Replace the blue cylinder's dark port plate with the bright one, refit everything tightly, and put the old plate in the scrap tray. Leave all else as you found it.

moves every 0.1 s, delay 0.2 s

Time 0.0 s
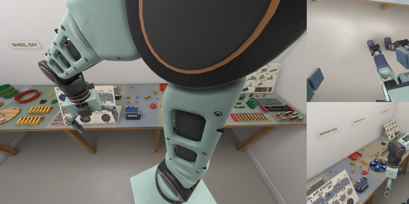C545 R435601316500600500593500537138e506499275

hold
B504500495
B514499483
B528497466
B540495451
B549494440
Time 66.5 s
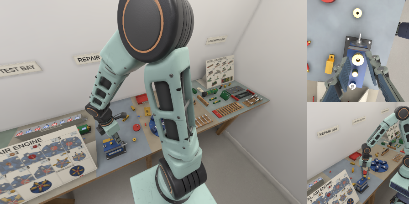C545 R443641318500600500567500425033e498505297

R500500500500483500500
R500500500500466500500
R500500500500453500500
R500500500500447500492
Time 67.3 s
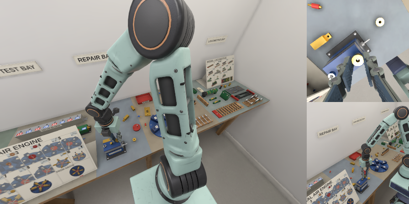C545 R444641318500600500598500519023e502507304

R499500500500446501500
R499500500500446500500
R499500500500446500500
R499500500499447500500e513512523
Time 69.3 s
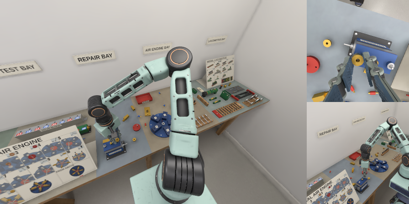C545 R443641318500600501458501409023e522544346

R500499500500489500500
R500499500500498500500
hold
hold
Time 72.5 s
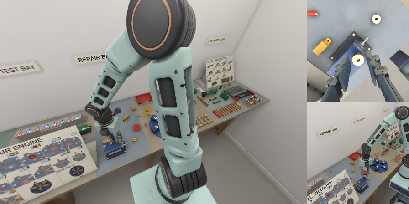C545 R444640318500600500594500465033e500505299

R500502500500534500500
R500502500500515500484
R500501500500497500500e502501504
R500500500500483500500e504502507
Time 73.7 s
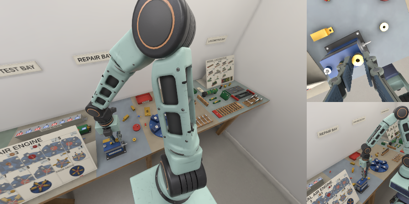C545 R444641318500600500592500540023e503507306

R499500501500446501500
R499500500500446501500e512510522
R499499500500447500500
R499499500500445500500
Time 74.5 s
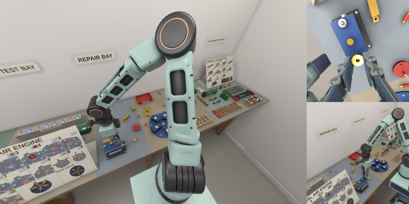C545 R444641318500600500455500589023e513518324

R499499500500447500500e511522523
R499499499499446501500
R499499499499445501500
R500498499500446500500
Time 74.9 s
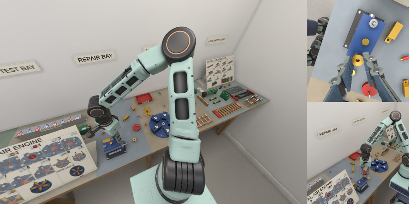C545 R444641318500600500404500529023e518527334

R500499499500446500500e507524518
R500500500500446500500
R500500500500447500500
R500499500500446500500e504523515
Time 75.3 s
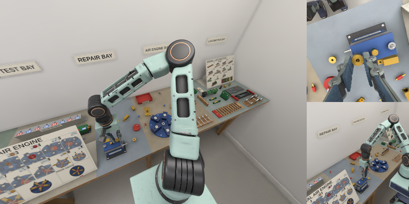C545 R443640318500600500409500460023e520534340

R501499500500446500500
R501500500500450500500
R500500499500468500500
hold
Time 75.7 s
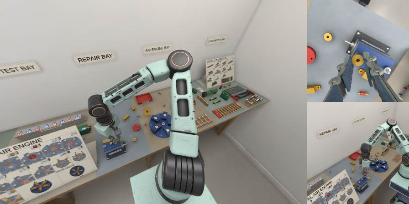C545 R443640318500600500474500403023e523546347

hold
hold
R500492500
R501484502500502500500
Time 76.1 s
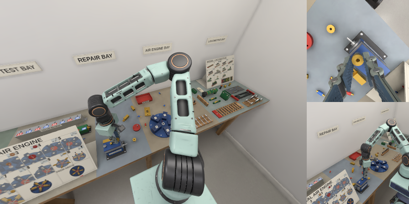C545 R443640318500600500484500401023e523547347

R506481507500510500500e512492494
R511482513500520500500e519491492
R518488522500533500500e526487488
R523496528500543499500e529485486
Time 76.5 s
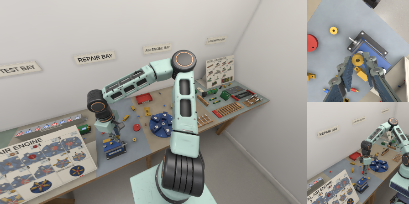C545 R446633321499600500469500405023e528543345

R526500531500548500500
R526503531500548500500
R524512528500545499500
R521523525500539499500e511496493
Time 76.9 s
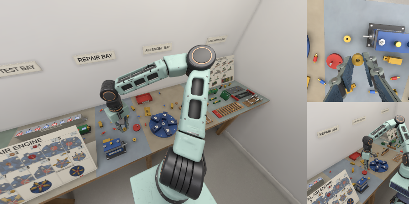C545 R455632332500600500421500439023e538538339

R514537518501527500500e503506504
R508548510501514500500e494514513
R502553503501506500500e487520518
R500552500
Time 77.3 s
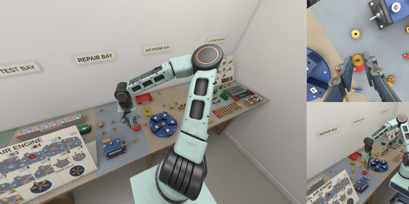C545 R464647341500600500401500486023e542539338

R500540499
R500528499
R500517500
R500511500
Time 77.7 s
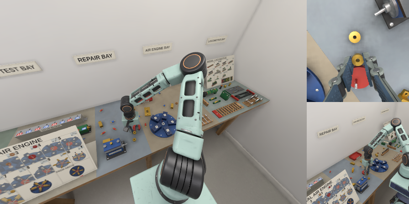C545 R464664341500600500401500488023e537546344

R500506500
R500502500500500500514
hold
hold
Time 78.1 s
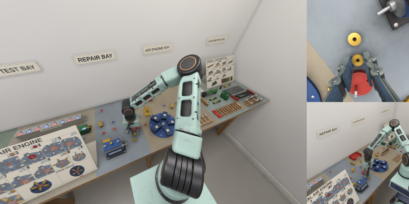C545 R464669341500600500401500488025e535549346

hold
hold
hold
R500492500e505498498
R500482500
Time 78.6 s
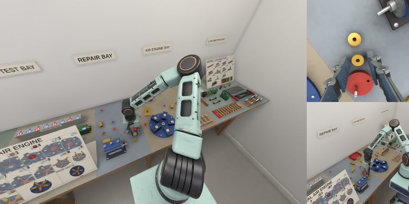C545 R464669341500600500401500488037e535549346

R500467500
R500454500e513476482
R499446499500501500500e515474479
R497445496499505500500e511474479
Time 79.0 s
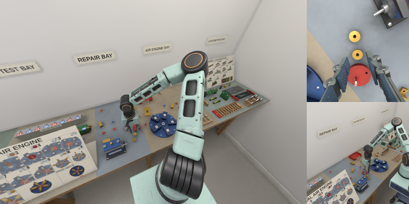C545 R464658341500600501401500488037e538544343

R489452489499514500500e499474481
R481462482499524500529
R473475474499535499500
R467487468499543499500
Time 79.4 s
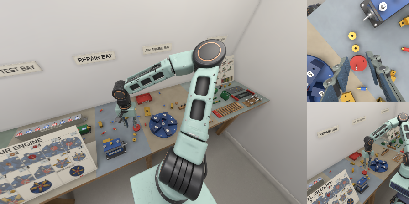C545 R460636338499600500400499503037e542533334

R463495465500547500500
R464501465500548500500e452479481
R468510469500544500500e454488486
R473520475499536500500
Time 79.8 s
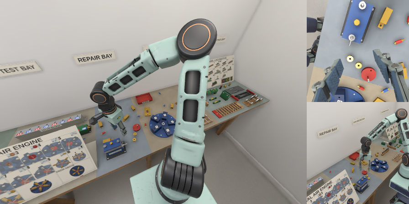C545 R444631323501600500428500570066e520518324

R481532482499526501500
R489539490500515501500
R496536495500507501500
R499526499
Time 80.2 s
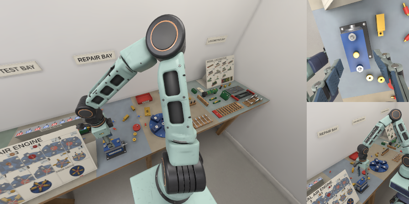C545 R435644315501600500462500592066e502519323

R501517500
R501512500e495507507
R500506500
R500502500500500500472
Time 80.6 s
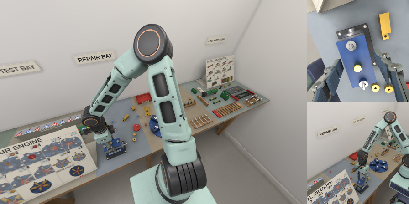C545 R435652314500600500463500593066e498522326

hold
hold
hold
hold
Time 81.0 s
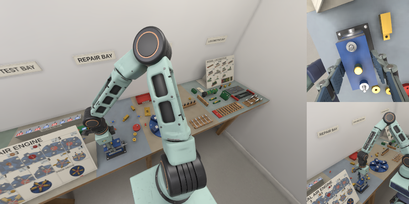C545 R435653314500600500463500593050e497523327

hold
hold
hold
R500496500
R500492500
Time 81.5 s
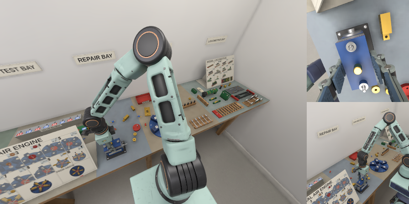C545 R435653314500600500463500593049e497523327

R500484500
R500476500
R500468500
R500466500
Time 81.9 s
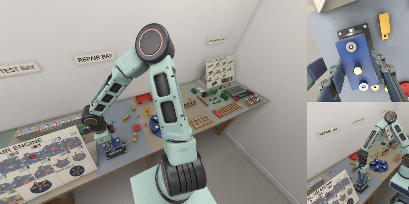C545 R435649314500600500463500593049e499522326

R500469503500499500500
R501476506
R502483512500498500500
R503489517500497500500e511504506
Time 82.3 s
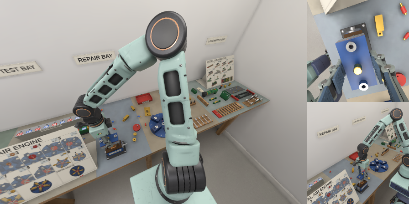C545 R435636315500600500462500593049e506516320

R504494525500496500500
R504497533500495500500
R505499539500493500500
R506500541500493500500
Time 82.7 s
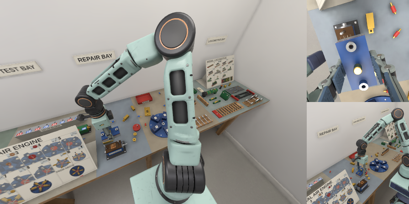C545 R437632326500600500457500590049e512518323

R506504538501494500500
R505509531501495500500
R504515523501496501500
R503520518501497501500
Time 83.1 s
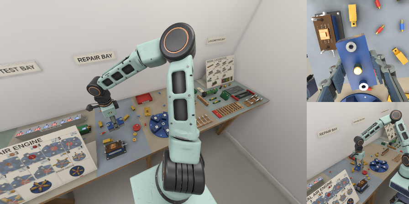C545 R439634341501600499449501586049e515522328

R502527512500498500500e496517515
R501533506e492520517
R500538502e489520515
R500539500e488519513
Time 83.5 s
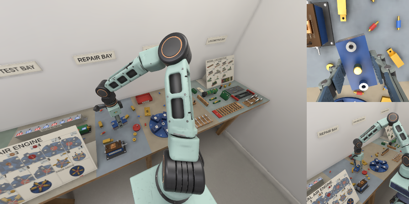C545 R441647348500600499446501584049e514531337

R500535499e488517511
R500528500e490514509
R500520500e493511507
R500514499
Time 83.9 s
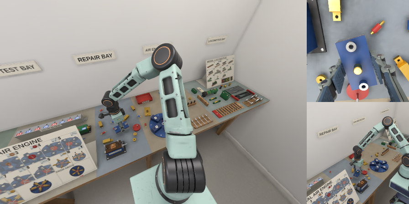C545 R441663348500600499446501584049e509539342

R500509500
R501506499
R500502500
R500500500501500500517
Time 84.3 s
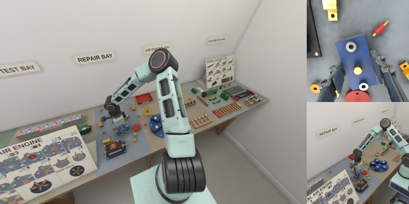C545 R441669348500600499446501584049e507542344

R500500500
R500500500500500500500
hold
hold
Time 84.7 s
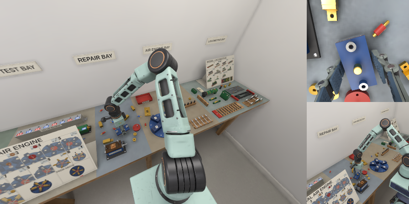C545 R440669348500600500446500584063e506542344

hold
R501493500
R501483500
R500468500
R500457499e515479487
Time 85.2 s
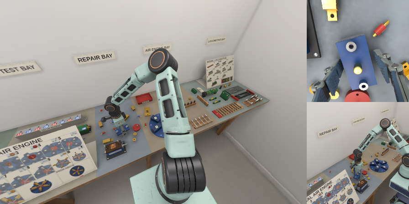C545 R441668348500600500446500584067e507541344

R500448497e517476483
R499447493e515475481
R497454484499502500500
R496465474499505500476
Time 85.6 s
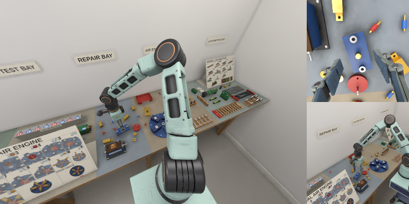C545 R440647347500600500446499584067e514529335

R494477460500507499500
R493488451500508499500
R492498449499509500500
R493507454499508500500e484493488
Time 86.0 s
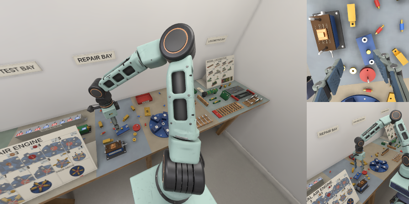C545 R438634334500600501453499588053e513519325

R495518465499506500500e481501497
R496526478499504500500e480506504
R498525490e484508507
R499519497e490508507
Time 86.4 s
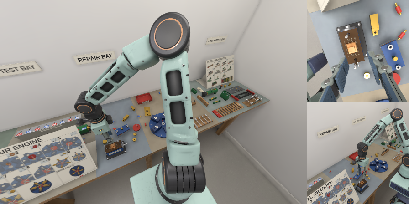C545 R435639316500600501462500593043e504517322

R501510499
hold
hold
hold
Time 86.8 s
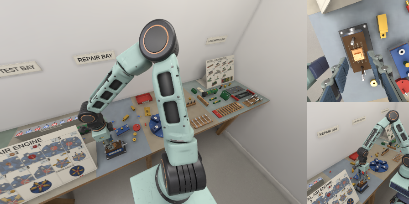C545 R435645314500600500463500593043e502519324

R499505501500501500500
R499511502500502500500
R499515501500502500500
R500515501
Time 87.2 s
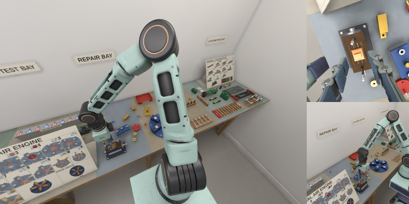C545 R435646315500600500464500593043e501520324

R500512500
R500509500
hold
hold
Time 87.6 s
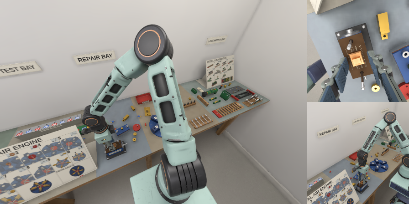C545 R434653315500600500465500594043e497523326

hold
R500500500500500500478
hold
hold
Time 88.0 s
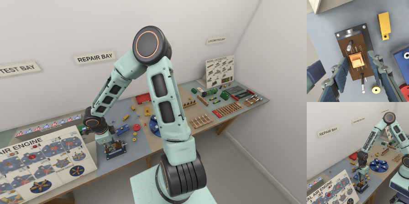C545 R434653315500600500465500594042e497523326

hold
hold
hold
R500500500500500500491
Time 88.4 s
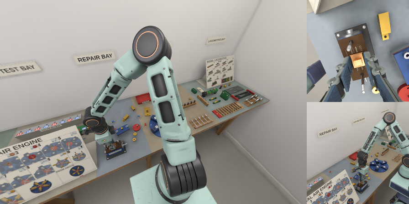C545 R434653315500600500465500594027e497523327

hold
hold
hold
hold
